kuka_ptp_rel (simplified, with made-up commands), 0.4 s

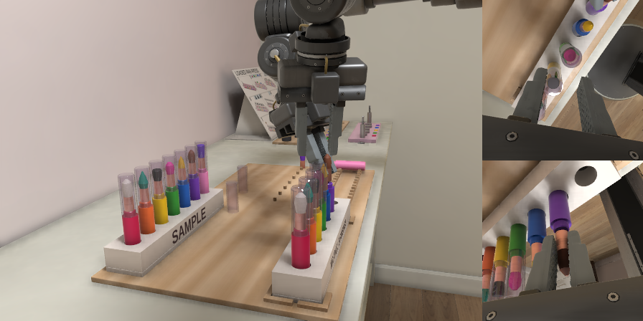R joints 89 22 -104 103 -61 21 33, 416 -71 123, -37 32 -87, -64 -77 -1, 13. L joints 105 14 -107 119 -60 1 115, 428 39 186, 4 -21 -98, -99 -17 0, 33. Torso joints 781. Base. Camera 424 650 315, 18 -95 -24, -98 -18 -4

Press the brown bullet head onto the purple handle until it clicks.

R: PTP_REL {A1 -0.31, A2 -0.11, A3 -0.21, A4 -0.11, A5 0.06, A6 -0.54, A7 -0.28}
R: GRIP(0.0)
L: PTP_REL {A1 0.07, A2 -0.04, A3 0.04, A4 -0.05, A5 -0.03, A6 0.11, A7 0.02}
